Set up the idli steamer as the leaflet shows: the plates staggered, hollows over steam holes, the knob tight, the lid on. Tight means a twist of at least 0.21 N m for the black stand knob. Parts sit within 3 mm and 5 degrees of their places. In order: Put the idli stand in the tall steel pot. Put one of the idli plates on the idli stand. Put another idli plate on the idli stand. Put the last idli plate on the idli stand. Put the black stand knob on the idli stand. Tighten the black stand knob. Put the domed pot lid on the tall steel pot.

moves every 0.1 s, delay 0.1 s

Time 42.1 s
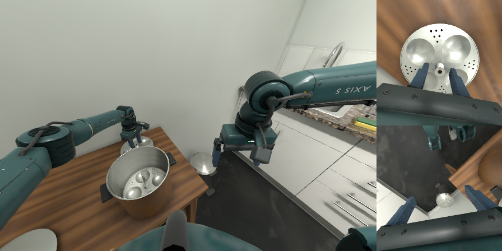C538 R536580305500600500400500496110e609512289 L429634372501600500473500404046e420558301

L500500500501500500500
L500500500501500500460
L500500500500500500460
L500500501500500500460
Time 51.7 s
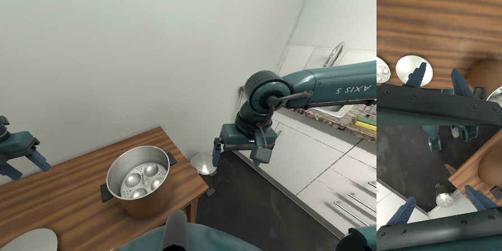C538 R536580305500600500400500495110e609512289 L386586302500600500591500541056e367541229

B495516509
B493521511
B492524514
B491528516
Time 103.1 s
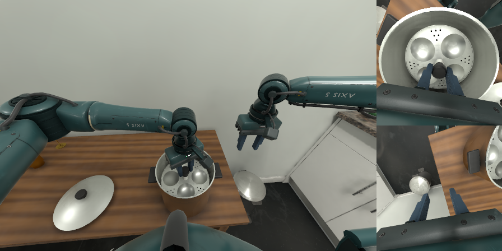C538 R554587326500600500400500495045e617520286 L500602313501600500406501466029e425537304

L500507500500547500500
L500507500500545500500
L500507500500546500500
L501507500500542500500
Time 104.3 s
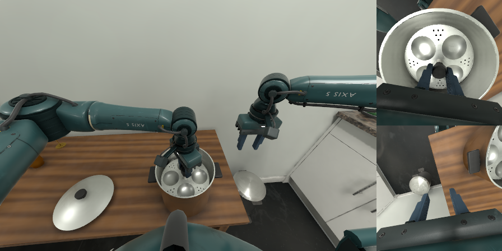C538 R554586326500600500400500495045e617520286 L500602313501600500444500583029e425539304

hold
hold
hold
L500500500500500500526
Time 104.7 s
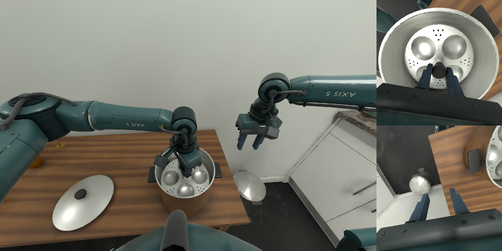C538 R554586326500600500400500495045e617520285 L500602313501600500444500583029e425538304

hold
hold
hold
hold
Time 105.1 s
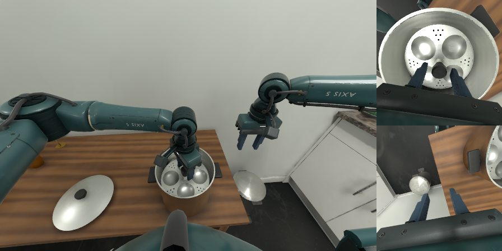C538 R554586326500600500400500495045e617520285 L500602313501600500444500583055e425538304

hold
hold
L500493500
L501482500500501500500
L498468499
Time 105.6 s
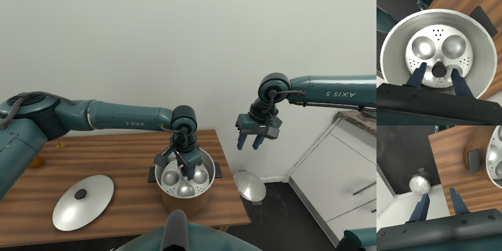C538 R554586326500600500400500495045e617520285 L500600313501600500444500583055e425538304

L494458499500500500504
L480465498500495500500
L464480497500490500500
L451495496499487500500
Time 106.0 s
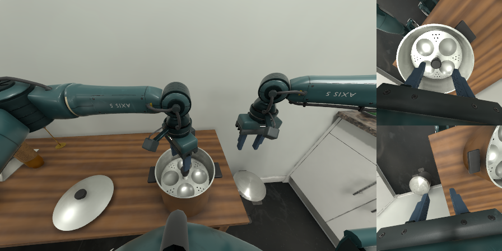C538 R554587326500600500400500495045e617520285 L494585313501600501441500581059e421531302

L445501496499486500500
L444504495499487501500
L444503495500487501500e453502467
L444503495500487500500e455501462
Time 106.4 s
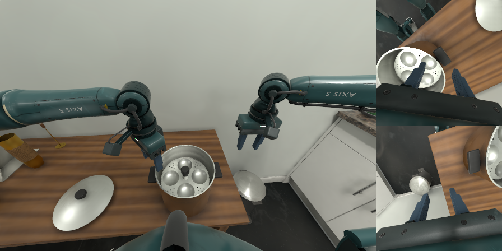C538 R554586326500600500400500495045e617520285 L468586310501600501425500566059e396532288

L444503495499486500500
L445503495499486501500
L445504495500487501500
L444504495500487501500
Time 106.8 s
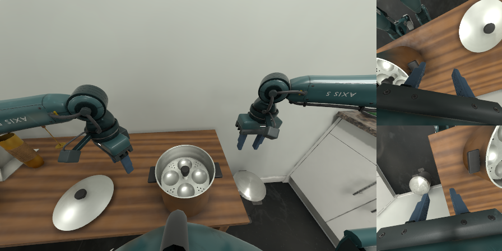C538 R554586326500600500400500495045e617520285 L445587308501600500413500550059e379534270

L444503495500487500500
L445504496499485500500
L446506496499484501500
L451510496500484501500
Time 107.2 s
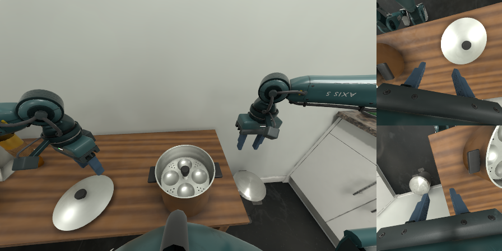C538 R554586326500600500400500495045e617520285 L424588307501600500406501533059e372538255

L458514497500484501500
L463526497500489501500
L467537498
L475545498
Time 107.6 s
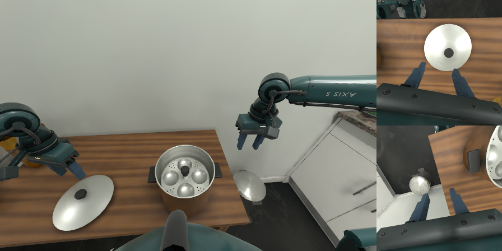C538 R554586326500600500400500495045e617520285 L405599305500600500401500515059e368542240

L484547498
L493539499
L498529499
L500515500
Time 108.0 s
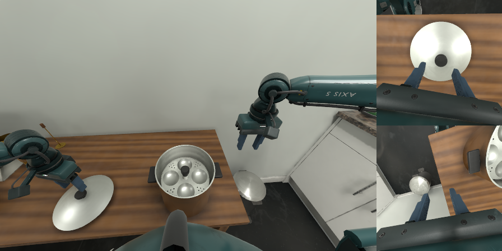C538 R554586326500600500400500495045e617520285 L401616304500600500401500516059e368544239

hold
hold
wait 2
L499507499
L497515498501500500500e499499500
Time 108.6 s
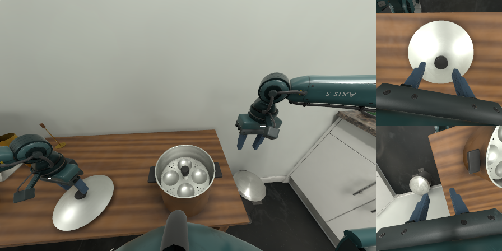C538 R554586326500600500400500495045e617520285 L401617304500600500401500516059e368545239

L497520498
L498520500
L500519500
L500515500
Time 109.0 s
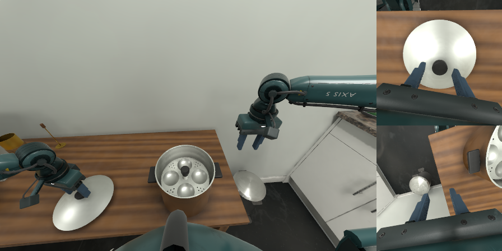C538 R554587326500600500400500495045e617520285 L400625304500600501401500516059e368546240

L500508499
hold
hold
L500500500500501500460
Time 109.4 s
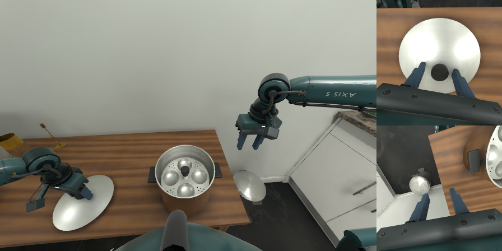C538 R554587326500600500400500495045e617520285 L400628304500600501401500516059e368546241

L500500501500501500460
L500500500500500500460
L500500500500500500460
L500500500500500500460
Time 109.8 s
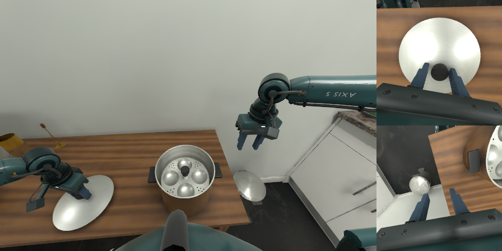C538 R554587326500600500400500495045e617520285 L400628304500600501401500516036e368546241

hold
hold
hold
L500492500
L501481500
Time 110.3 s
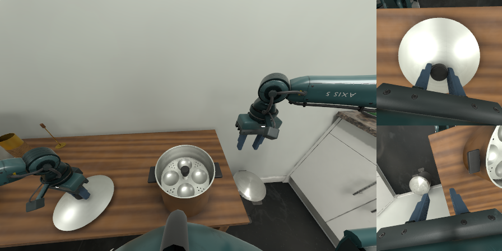C538 R554587326500600500400500495045e617520285 L400628304500600501401500516034e368546240

L501465501
L500454500
L500447500
L501445501
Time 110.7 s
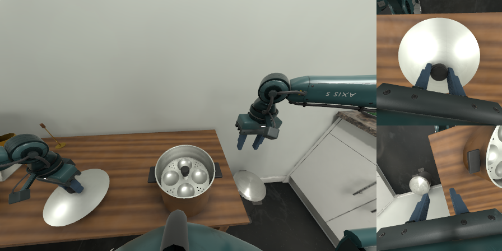C538 R554587326500600500400500495045e617520285 L400610304500600501401500516034e368543236

L506445502
L512448502
L523452503
L533460503e505487524
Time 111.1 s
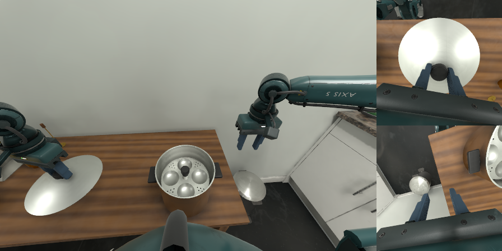C538 R554587326500600500400500495045e617520285 L405588304500600501401500516034e368541239

L543469505
L549480505
L552490505
L554494505
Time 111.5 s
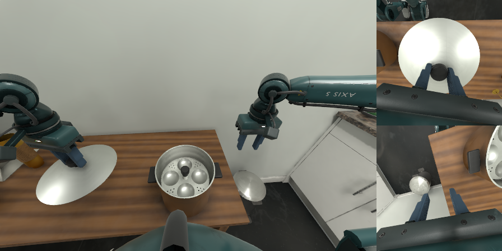C538 R554587326500600500400500495045e617520285 L422579306500600501401499516034e370536249

L555496505e521487544
L554497505e526486544
L554497506e530487544
L555497506e535489544
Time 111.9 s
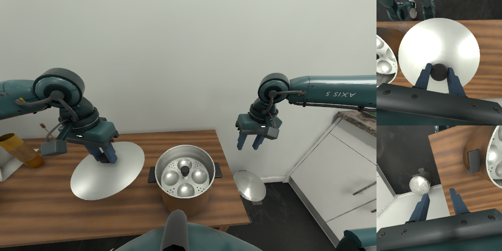C538 R554586326500600500400500495045e617520285 L448578309500600500401500516034e382530273

L554497506e538491541
L554497506500500500500e540491538
L553497505e543490534
L554497505e546491531
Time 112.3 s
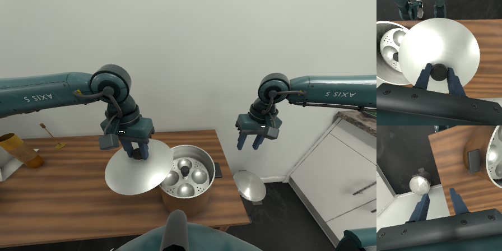C538 R554587326500600500400500495045e617520285 L468577311500600500401500516034e394527286

L554497506e547493527
L554497506e549495524
L550501505e547498519
L545505504e541499514
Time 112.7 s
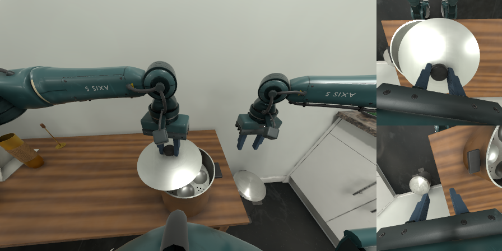C538 R554587326500600500400500495045e617520285 L491576313500600500401500516034e415524298

L528511503
L512515502
L501511501
hold
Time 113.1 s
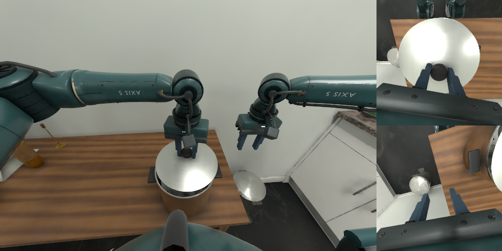C538 R554587326500600500400500495045e617520285 L501581314500600500401500516034e427525302

hold
hold
L497500497501500499500
L495501495503500499500
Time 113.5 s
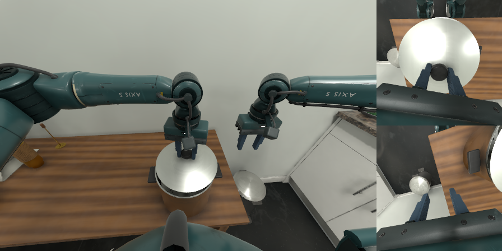C538 R554587326500600500400500495045e617520285 L501582314501600501401500516034e426526302

L496503496504500499500
L499504498503500500500
L500504500
L500504500
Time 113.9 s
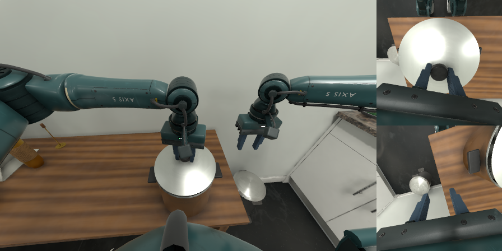C538 R554587326500600500400500495045e617520285 L500583313501600505401500516034e424526302

L500504499
L500503497
L500503497
L500504499
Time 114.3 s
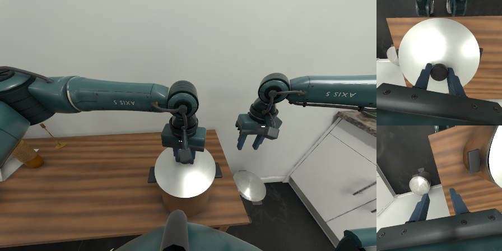C538 R554587326500600500400500495045e617520285 L500585312501600505401500516034e424527302

L500505500499500500500
L500504501497500500500
L500503501496500500500
L500502501497500500500
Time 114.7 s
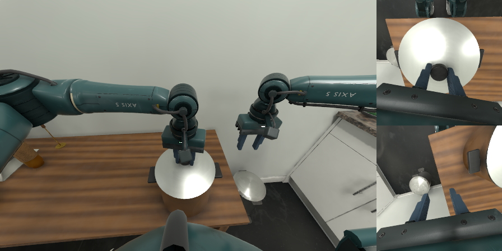C538 R554587326500600500400500495045e617520285 L500587312501600501401501516034e425528303

L500501501
hold
hold
L500501500500500500525
L500499500
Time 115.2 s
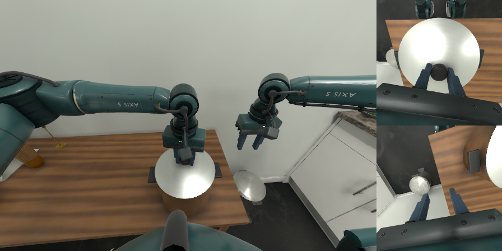C538 R554587326500600500400500495045e617520285 L500587313501600500401500516035e425528303

L500492499
L500481499
L498469497
L495460492
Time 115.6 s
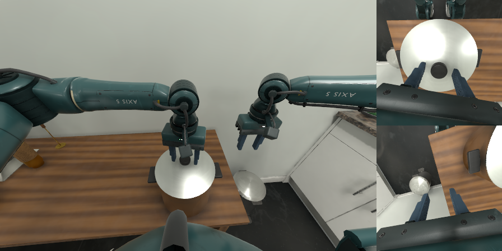C538 R554587326500600500400500495045e617520285 L500582312501600500401501516059e425525302

L486462479
L479470468e478481487
L475477463e476484485
L476481464499500501500e477487486
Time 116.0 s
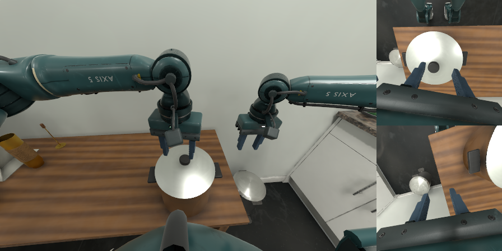C538 R554587326500600500400500495045e617520285 L493568303501600501401501516059e417517297

L481487471e483492489
L488492481e489493492
L494496491e495497496
hold
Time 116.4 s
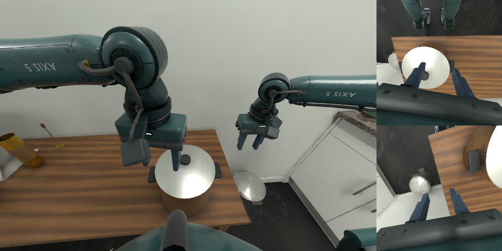C538 R554586326500600500400500495045e617520285 L486562292500600500401500516059e411514293

hold
hold
hold
hold
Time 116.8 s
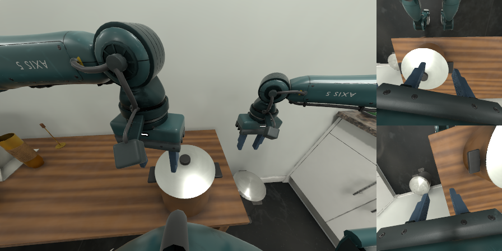C538 R554586326500600500400500495045e617520285 L486562292500600500401500516059e411514293

hold
hold
hold
hold
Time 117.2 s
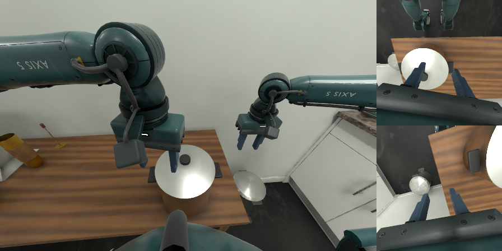C538 R554586326500600500400500495045e617520285 L486562292500600500401500516059e411514293

hold
hold
hold
hold
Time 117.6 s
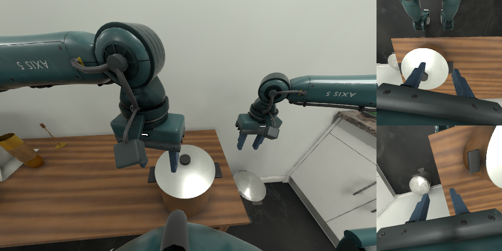C538 R554586326500600500400500495045e617520285 L486562292500600500401500516059e411514293

done
